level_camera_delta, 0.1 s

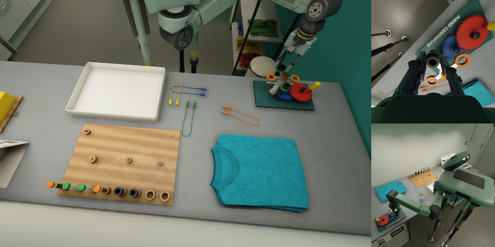R 438 568 567, 0 100 -1, 68 -1 -74, 33. Base. Camera 720, 0 90 44, 100 0 0

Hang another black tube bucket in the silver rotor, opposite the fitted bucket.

R500500500500500500506 B500500500
